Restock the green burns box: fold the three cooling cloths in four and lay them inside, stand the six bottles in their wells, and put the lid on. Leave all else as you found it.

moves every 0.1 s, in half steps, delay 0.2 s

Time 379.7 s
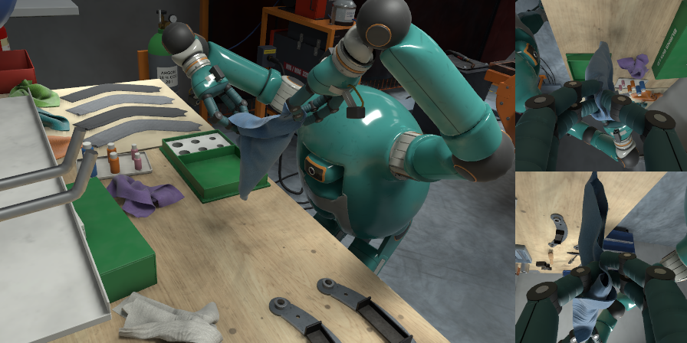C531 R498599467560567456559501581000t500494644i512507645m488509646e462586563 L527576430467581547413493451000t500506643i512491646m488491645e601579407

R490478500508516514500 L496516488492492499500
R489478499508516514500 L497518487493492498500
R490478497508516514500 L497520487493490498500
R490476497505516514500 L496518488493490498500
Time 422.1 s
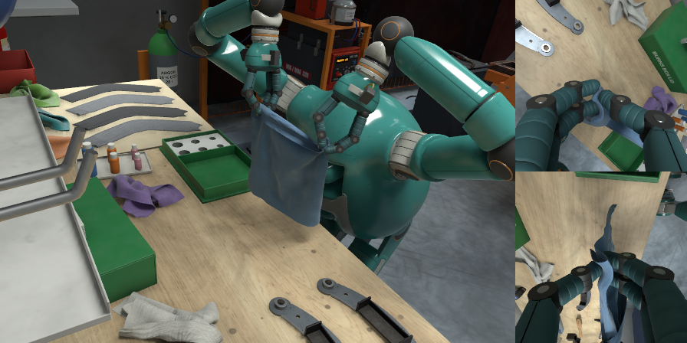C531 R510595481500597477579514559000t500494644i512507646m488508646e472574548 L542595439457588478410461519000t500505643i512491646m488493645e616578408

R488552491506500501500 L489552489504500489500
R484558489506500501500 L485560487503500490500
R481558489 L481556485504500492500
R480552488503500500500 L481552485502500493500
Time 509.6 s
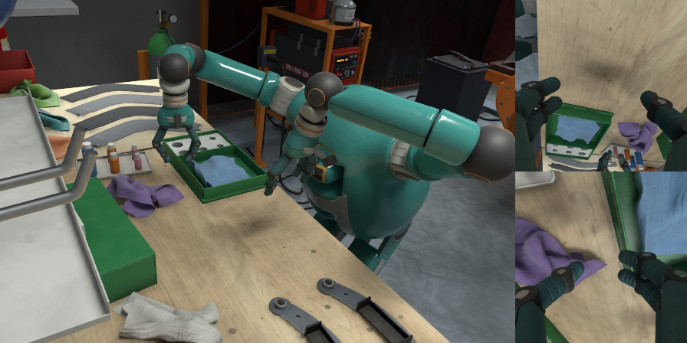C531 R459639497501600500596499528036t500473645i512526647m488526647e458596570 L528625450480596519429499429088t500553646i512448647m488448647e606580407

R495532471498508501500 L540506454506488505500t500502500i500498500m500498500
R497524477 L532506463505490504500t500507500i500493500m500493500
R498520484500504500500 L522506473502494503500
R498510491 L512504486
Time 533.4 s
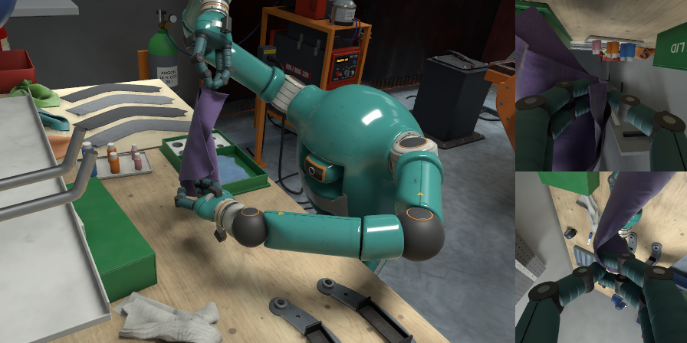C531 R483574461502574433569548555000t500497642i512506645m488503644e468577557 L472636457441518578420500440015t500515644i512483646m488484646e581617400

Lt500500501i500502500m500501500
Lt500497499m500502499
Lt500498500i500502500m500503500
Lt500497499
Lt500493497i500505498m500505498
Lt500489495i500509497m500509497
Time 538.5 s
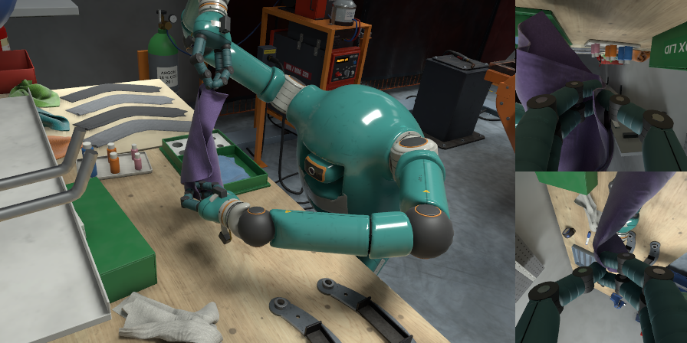C531 R483574461504575434569546556000t500497642i512506645m488503644e468578557 L475635453440522577421499439000t500504643i512492645m488494645e584614399

R494506499502496493500 L529484460484500492500
R494506499502496493500 L531484461484500492500
R494506499501496492500 L531482461484500492500
R494506499501496492500 L529480462484500492500e524462504
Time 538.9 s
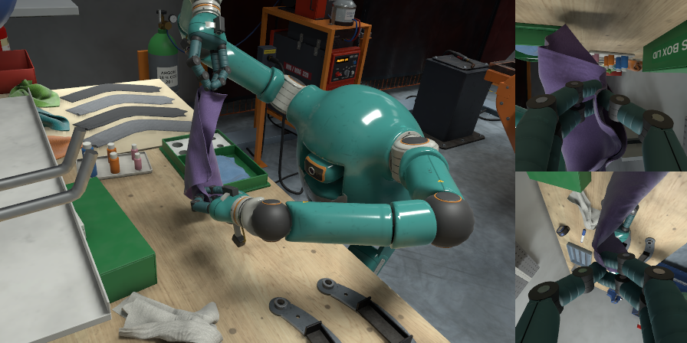C531 R482575461511575435570541559000t500497642i512506645m488503644e467579557 L482633444442534574421497439000t500504643i512492645m488494646e590607399

R494506499501496492500 L529480462484500492500
R494508499501498492500 L529478462484500492500
R494512499501500492500 L528478461484498492500
R493512501502502493500 L529476460484498492500
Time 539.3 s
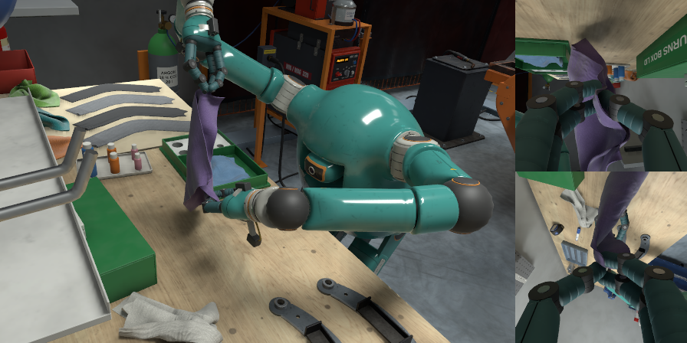C531 R481577461518575436570536562000t500497642i512506645m488503644e466581556 L489629436444546569421494440000t500504643i512493645m488494646e596599399

R492514499502502493500 L531474461482498493500
R492516499501500492500 L529470462481498492500
R492516499499500493500 L529468462483498491500
R492518499499502493500 L527468466484498492500
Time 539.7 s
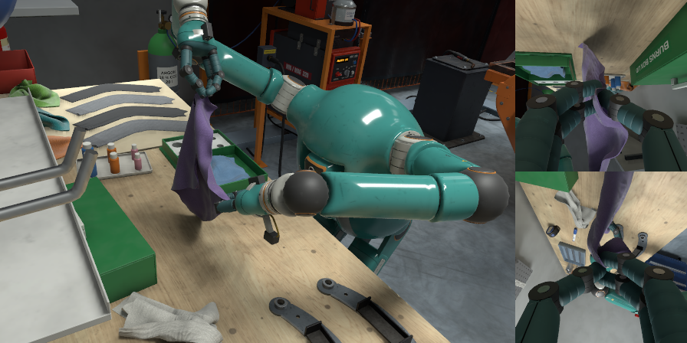C531 R480579461522575437572531562000t500497642i512506645m488503644e465583556 L496624427446557562421491439000t500504643i512493645m488494646e601594400

R492518499501502492500 L525468470482498493500
R492518499501500492500 L522464473482498493500
R490518497501500492500 L518462478482498493500
R492518496501502492500 L514460482482498493500
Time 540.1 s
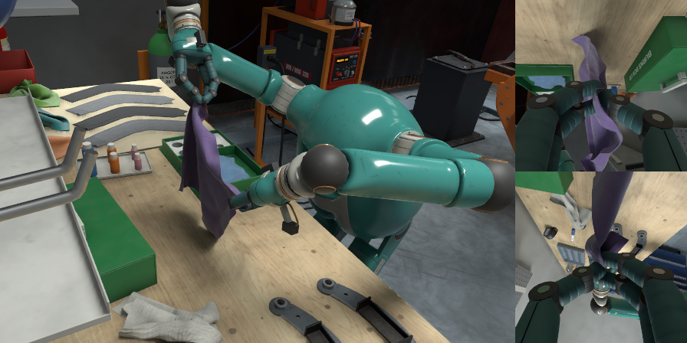C531 R478583461526573437575526561000t500497642i512506645m488503644e463586557 L502617420448568553422488439000t500504643i512493645m488494646e605590402

R493520498501502494500 L512458486482498493500
R492520499501500494500 L511456489482498493500e494470515
R492520499501500494500 L511452489482496493500e492468516
R492520499501502494500 L511450489484496495500e489468516
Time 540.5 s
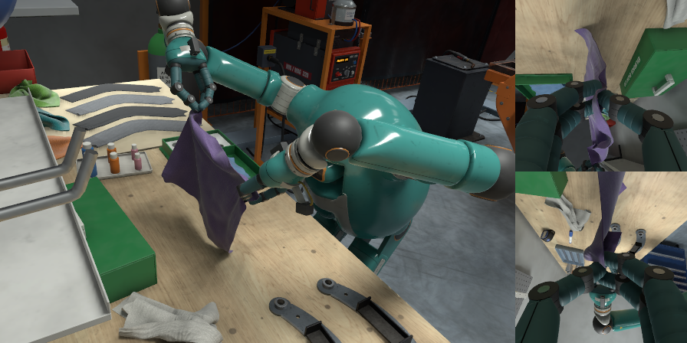C531 R476588460530572437577521561000t500497642i512506645m488503644e461590557 L506608415452577541422483440000t500504643i512493645m488494646e604583405

R493520498499502493500 L508448491484498495500
R493520498501500492500 L507448492482496493500
R492520499501500494500 L505448496485496494500
R492516499500500497500 L503456500488498497500
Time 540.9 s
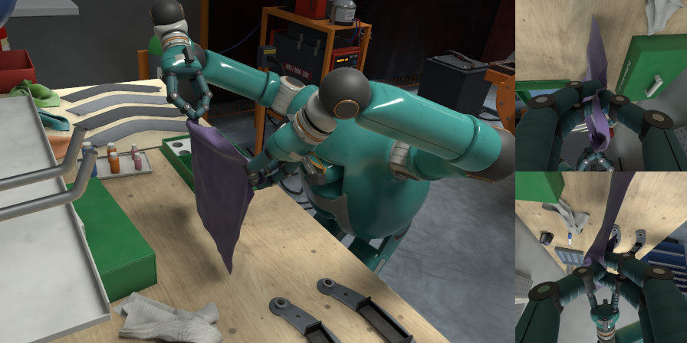C531 R475592459532571437578518560000t500497642i512506645m488503644e460593558 L508598413454583531422479440000t500504643i512493645m488494646e603578407

R494512499500502497500 L503468500490498497500e483490508
R499508498 L502478499493498498500e485498504
Le491498502
hold
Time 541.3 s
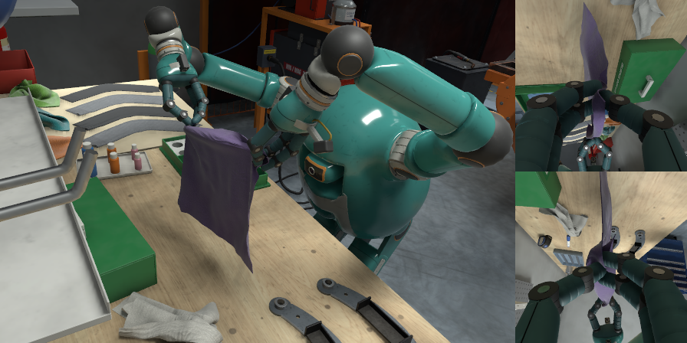C531 R473595459535570438579514560000t500497642i512506645m488503644e459595558 L509589412456587522423476441000t500504643i512493645m488493646e599574410

hold
R498500501
L500500500
hold
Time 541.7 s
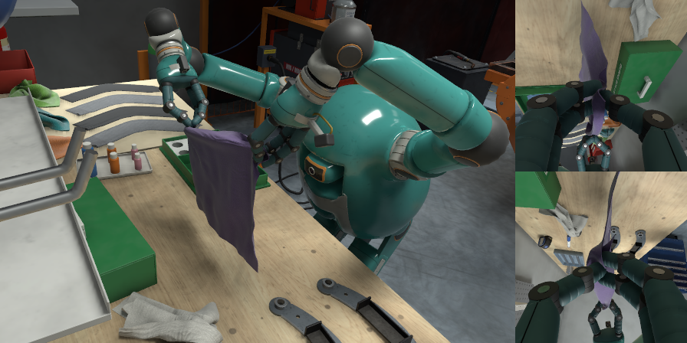C531 R473596459535570437579514560000t500497642i512506645m488503644e459595558 L509588412456588520423475441000t500504643i512493645m488493646e598574411

hold
hold
hold
hold
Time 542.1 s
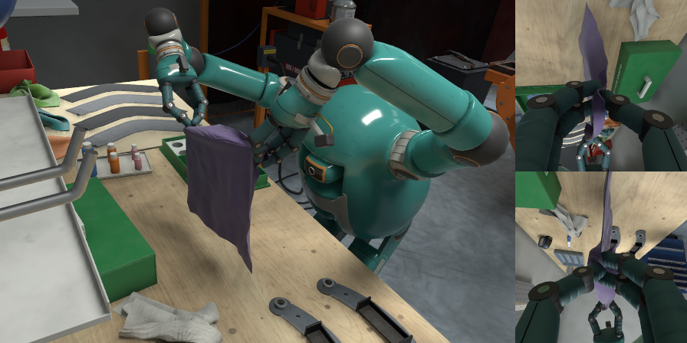C531 R473596459535570437579514560000t500497642i512506645m488503644e459595559 L509588412456588520423475441000t500504643i512493645m488493646e598574411

hold
hold
hold
hold
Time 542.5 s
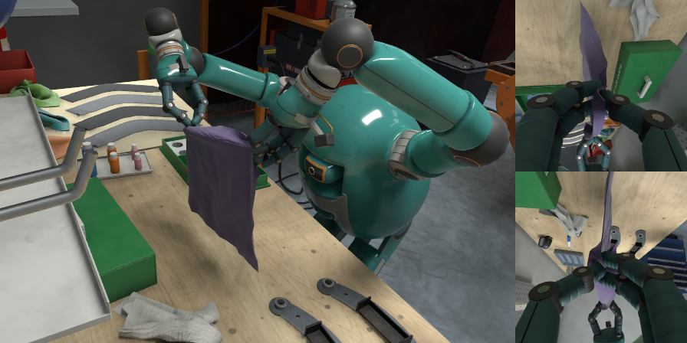C531 R473596459535570437579514560000t500497642i512506645m488503644e459595559 L509588412456588520423475441000t500504643i512493645m488493646e598574411

hold
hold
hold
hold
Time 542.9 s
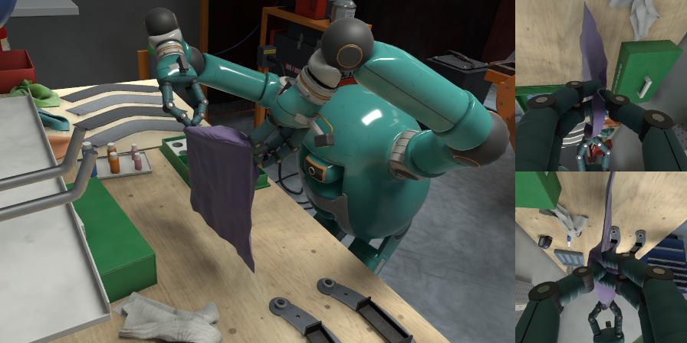C531 R473596459535570437579514560000t500497642i512506645m488503644e459595558 L509588412456588520423475441000t500504643i512493645m488493646e598574411

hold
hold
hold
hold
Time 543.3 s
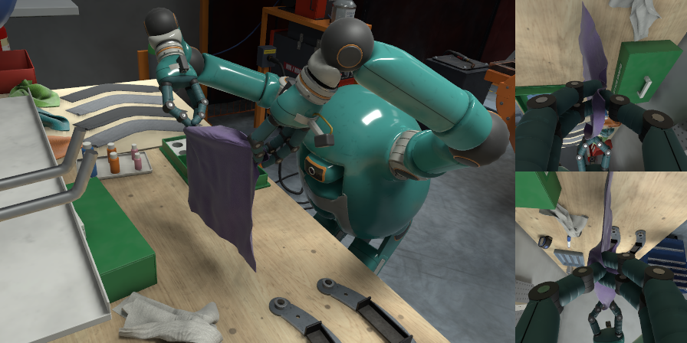C531 R473596459535570437579514560000t500497642i512506645m488503644e459595558 L509588412456588520423475441000t500504643i512493645m488493646e598574411

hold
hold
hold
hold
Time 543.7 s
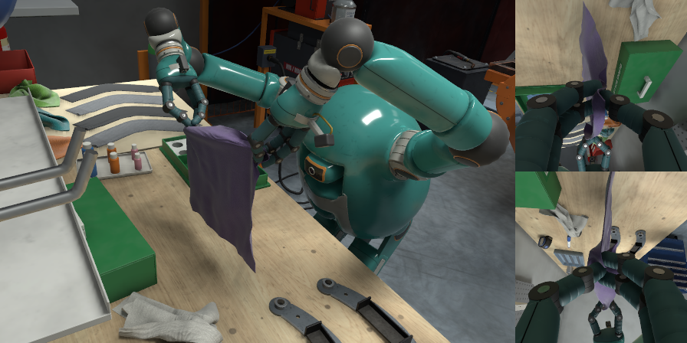C531 R473596459535570437579514560000t500497642i512506645m488503644e459595558 L509588412456588520423475441000t500504643i512493645m488493646e598574411

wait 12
R494500495 L494500495498500501500
R486502488500500503500 L486502488497500502500
R478504482496500505500 L480504480494500502500
R472506476495500506500 L476504476491500505500
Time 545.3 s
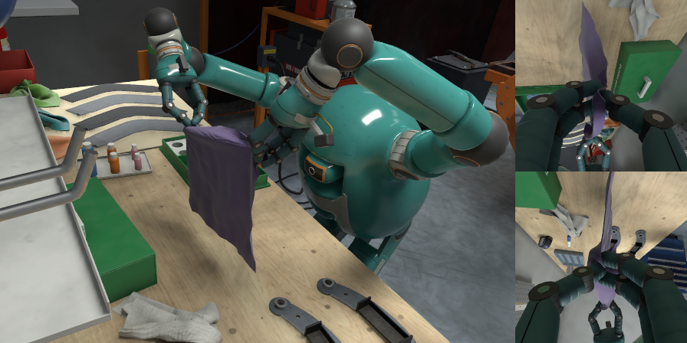C531 R472596458534570437579515560000t500497642i512506645m488503644e460595557 L508588411456588520423474441000t500504643i512493645m488493646e597574411

R470512475495500509500 L472506474491500507500
R470516475496500511500 L472508474491500507500
R473518475496500511500 L473510475489498506500
R474522477495500509500 L474514477489498506500
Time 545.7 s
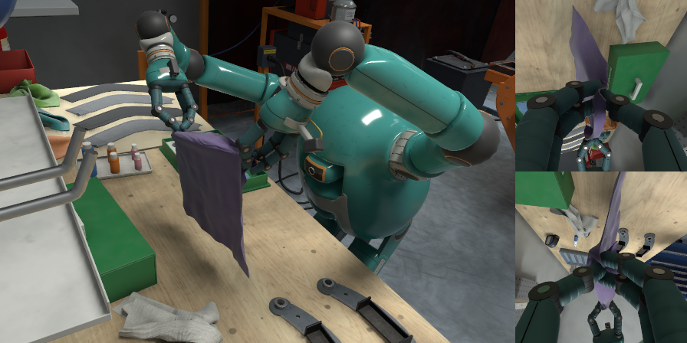C531 R466598453530570435578521559000t500497642i512506645m488503644e460596553 L503589406453587514424468443000t500504643i512493645m488493646e594574411

R476526478498502507500 L476520476492498503500
R476532478501502504500 L479526476494498499500
R482536481502502503500 L482530481496498498500
R489538489504502502500 L489534489498498497500
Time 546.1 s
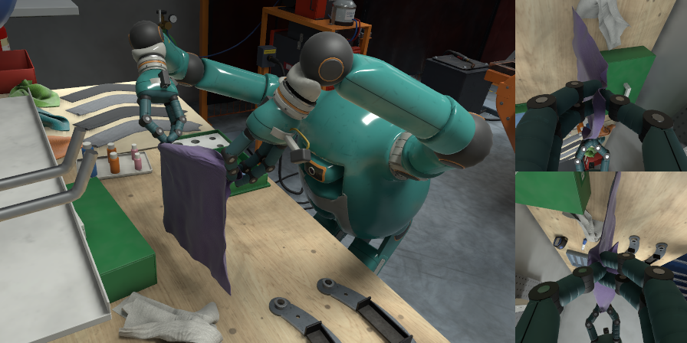C531 R461602449527570433576527559000t500497642i512506645m488503644e460598551 L498592401450586509426463444000t500504643i512493645m488493646e591575411

R503534500502502503500 L504532499498498494500
R519528511502502503500 L517530509498498491500
R529524521504502502500 L526526518498498491500
R532524525504500502500 L533526523498498491500
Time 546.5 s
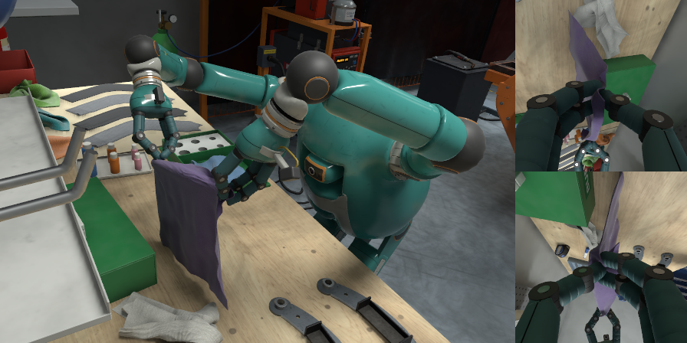C531 R459610446524572435576527558000t500497642i512506645m488503644e459601550 L496599398453588506425464444000t500504643i512493645m488493646e590577410

R533524523503500500500e493500531 L533528523498498491500e528496496
R528522519504500499500 L530528520500498490500
R525522519504500499500 L528526519501498492500
R525524519506500498500 L528528519499498493500
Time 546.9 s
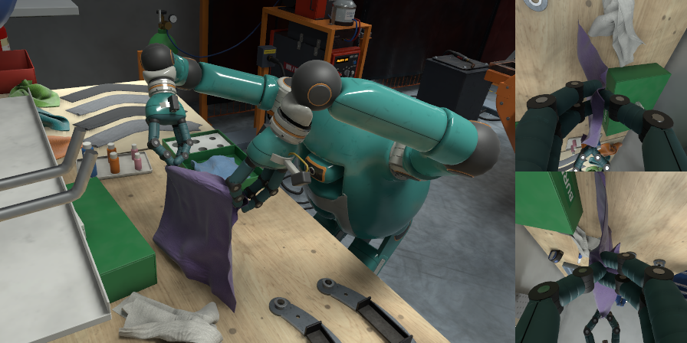C531 R466615451523574436577527558000t500497642i512506645m488503644e458602557 L502605403459591504424468443000t500504643i512493645m488493646e596577409

R523522517506500498500 L526528520499500493500
R523520517506500498500 L526528520499500493500
R523520517506500498500 L528530519499498493500
R522520516506500498500 L528528519499498493500
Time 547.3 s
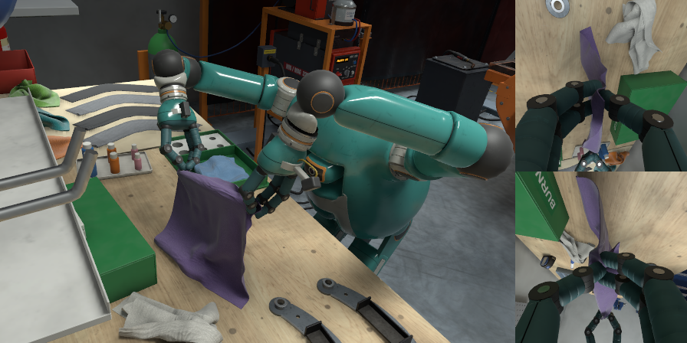C531 R471620455523576439577524559000t500497642i512506645m488503644e457603560 L508611407464593503423472442000t500504643i512493645m488493646e601578408

R522520516506500498500 L528528519499500493500
R522518516506502498500 L526528520499500493500
R522518516506500498500 L526528520499498493500
R521518517506500498500 L528528519
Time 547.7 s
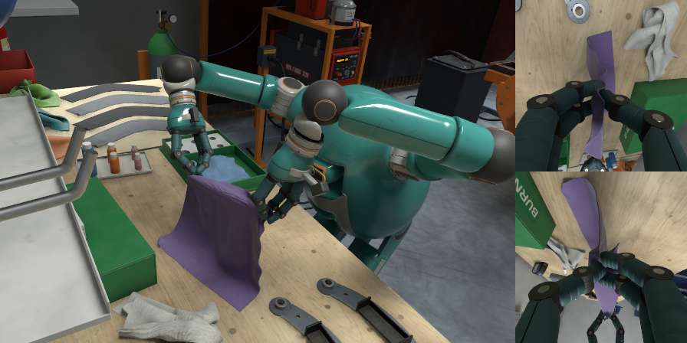C531 R476625458524578442578521560000t500497642i512506645m488503644e457604563 L514618411468595502422476442000t500504643i512493645m488493646e605580407

R521518517506500498500 L528528519501500494500
R522518516506500498500 L526528520499500493500
R522518516506500498500 L526528520499500493500
R522518516506500498500 L526528520499498493500e513500500
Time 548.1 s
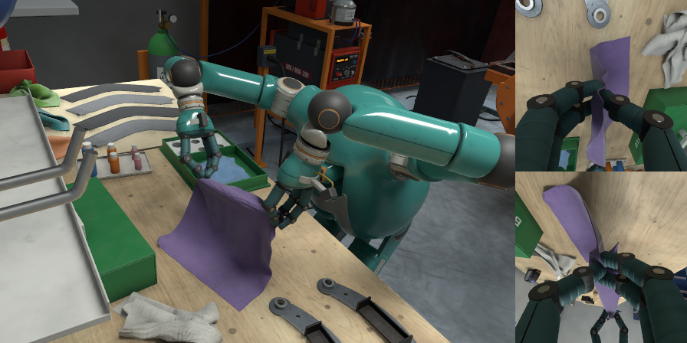C531 R481629462524580445578517560000t500497642i512506645m488503644e456604565 L520624416472596502422479441000t500504643i512493645m488493646e609581406

R522518516506500498500 L528526519499498493500e511498501
R522516518506502498500 L526526520499500493500e510500500
R522516518506500498500 L526528520499500493500
R522516516506500498500 L527528522500500490500
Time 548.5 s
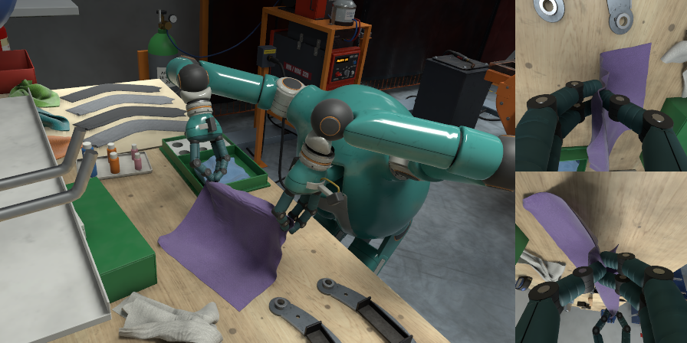C531 R486633466525582449579514560000t500497642i512506645m488503644e456604566 L526630420478597501422482441000t500504643i512493645m488493646e612582406

R522518516508500497500 L529528521500500490500
R523516517508500497500 L528528519501500492500
R523516517506500498500 L528528519501500492500
R523514517506500498500 L526526520500500490500
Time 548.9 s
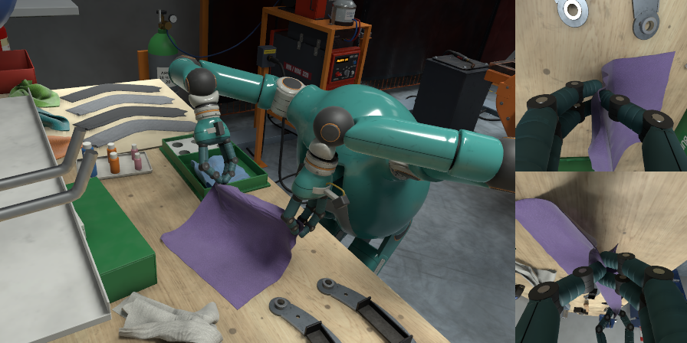C531 R490637469526584452579510561000t500497642i512506645m488503644e456605568 L532636425484599500421487441000t500504643i512493645m488493646e613583405

R522514516506500498500 L526526520498500491500
R522516516507500499500 L526528520499500493500
R523516517509500498500 L528528519501498492500
R525514516508500497500 L528526519500498490500
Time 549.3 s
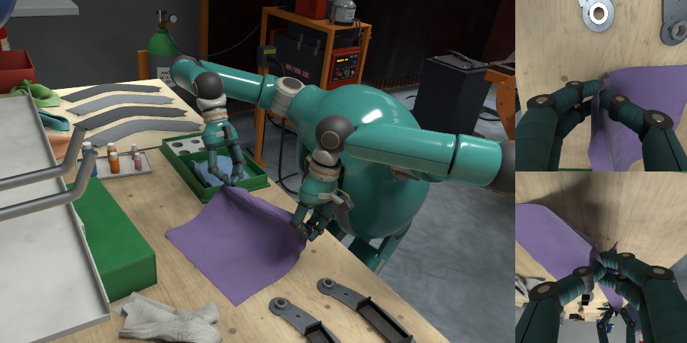C531 R495640473527586456579506561000t500497642i512506645m488503644e456605568 L538643430490600500420492441000t500504643i512493645m488493646e614584405

R521512514506500498500 L525524519500500490500
R518510514504500499500 L521522517499500493500
R516508511504500499500 L518518514501500494500
R511506507 L513512510
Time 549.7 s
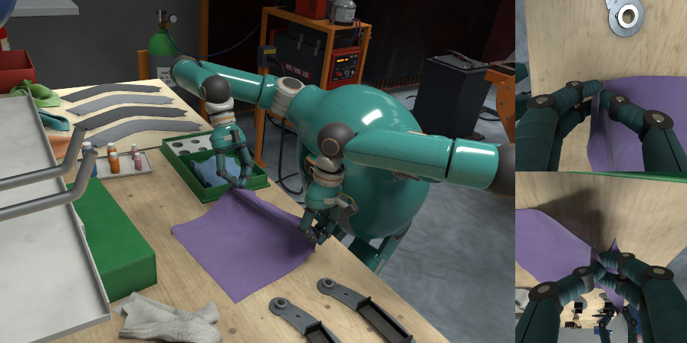C531 R500643477528588461580501561000t500497642i512506645m488503644e456605568 L544648434497600500420497440000t500504643i512493645m488493646e614585404

R505504504502500499500 L506506505500500497500
hold
hold
hold
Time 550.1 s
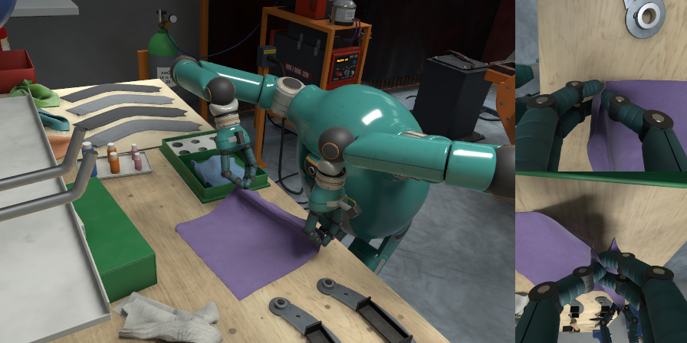C531 R503645479529588463580500561000t500497642i512506645m488503644e456605568 L547651436500600500420500440000t500504643i512493645m488493646e613585404

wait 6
R500502500501500502500 L500502500
R500506500502500503500
R500512500505500504500 L500504500
R502514499505500504500 L501504502e502494503
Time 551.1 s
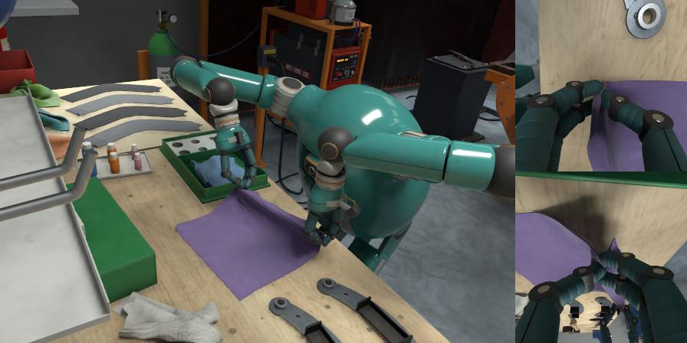C531 R503645479529588463580500561000t500497642i512506645m488503644e456605568 L547651436500600500420500440000t500504643i512493645m488494646e613585404

R500516497506500505500e502494486 L501504502
R499518498508500507500 L501504502
R498516497508500507500 L500504500
R496516495508500504500 L500506500
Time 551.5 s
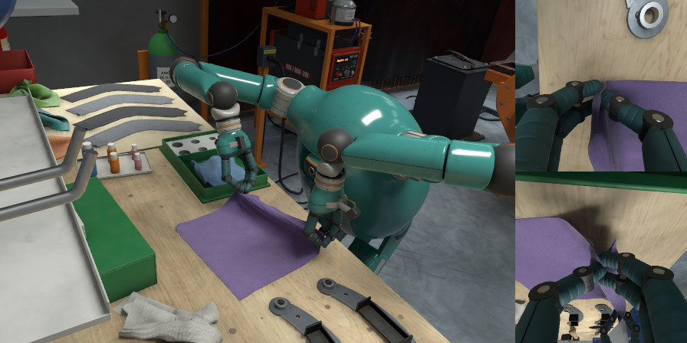C531 R503648478526591467580500561000t500497642i512506645m488503644e456605565 L547652436500600500420500440000t500504643i512493645m488494646e613585404

R495514494511500501500 L500506500
R494514492516500501500 L500506500
R490514490517500499500 L500506500
R489514489516500498500 L500506500
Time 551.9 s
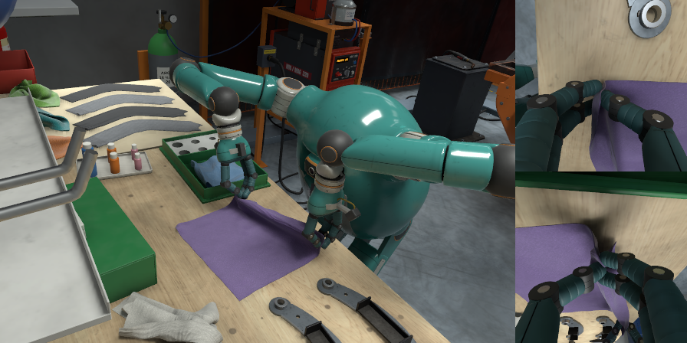C531 R502652478523594473579498561000t500497642i512506645m488503644e457604561 L547653437500600500420500440000t500504643i512493645m488494646e613585404

R489514489514498499500 L500506500
R489512489516498501500 L500506500
R491510489516500501500 L502506499
R493510491513500500500 L502504499
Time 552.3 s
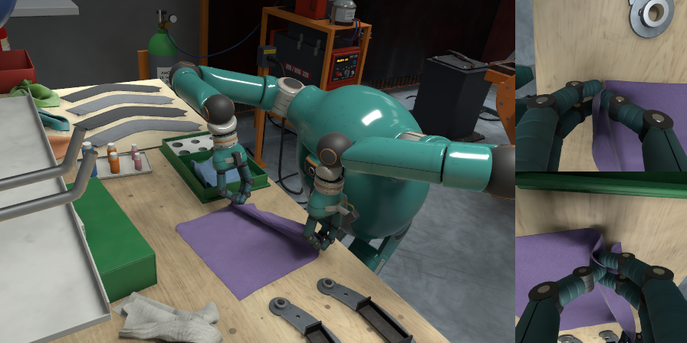C531 R500655475524596486579489561000t500497642i512506645m488503644e458605551 L547655437500600500420500440000t500504643i512493645m488494646e613585404

R494510492510498500500
R495506496508498501500 L500502500
R496502498
hold
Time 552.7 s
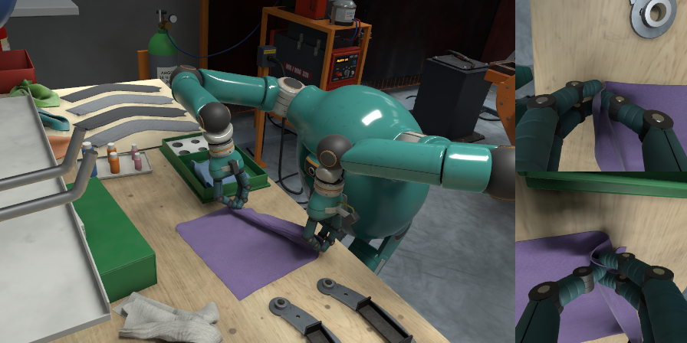C531 R498657473524597495578484560000t500497642i512506645m488503644e459606547 L547656437500600500420500440000t500504643i512493645m488494646e613585404

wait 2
Rt500504498i500495498m500498499
R500500500t500495501i500503500m500506501
Rt500486503i500511502m500514503
Rt500483503i500514502m500516503
Rt500483503i500513502
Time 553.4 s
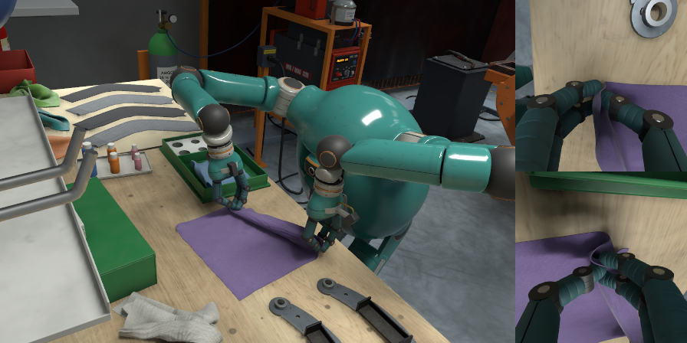C531 R498657473524597497578483560000t500496642i512506645m488504644e460606546 L547656437500600500420500440000t500504643i512493645m488494646e613586404

Rt500487501i500507500
Rt500495501m500503500
Rt500501500
hold
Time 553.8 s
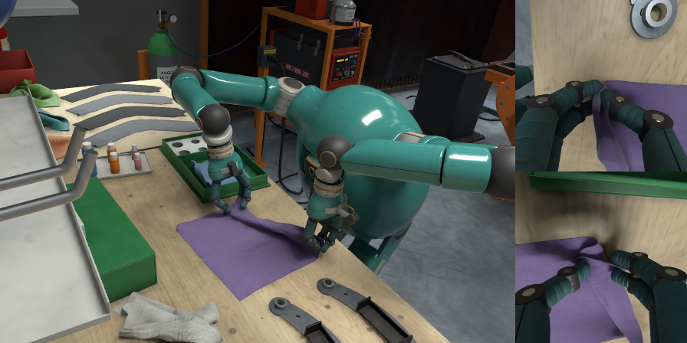C531 R498657473524597497578483560024t500478646i512520647m488519647e460606546 L547656437500600500420500440000t500504643i512493645m488494646e613586404

Rt500503499i500498500m500497499
Rt500506498i500494499m500493499
Rt500506498
Rt500504499i500496499
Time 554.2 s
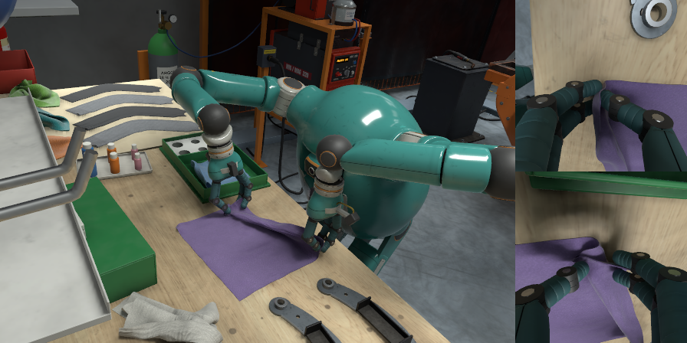C531 R498657473524597497578483560024t500479646i512520646m488520647e460606546 L547656437500600500420500440000t500504643i512493645m488494646e613586404

Rt500501500i500498500
hold
R502502499t500499501i500500501
Rt500499501
Rm500501501
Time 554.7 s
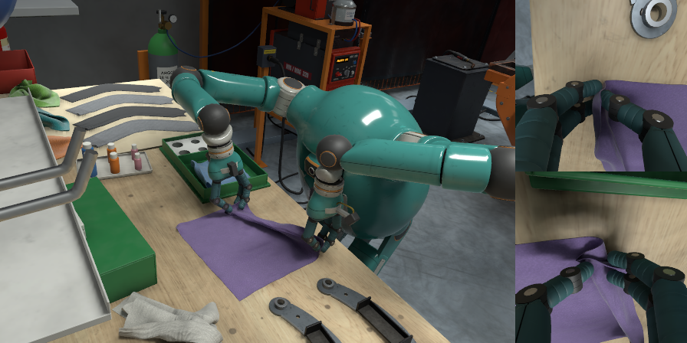C531 R498657473524597497578483560013t500483644i512515646m488513646e460606546 L547656437500600500420500440000t500504643i512493645m488494646e613586404

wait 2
R498494501500500503500m500499500
R498488504501500504500t500499500i500501500m500501500
R498482507502500509500t500497500i500504500m500504500
R498478507503500513500i500505500m500506500
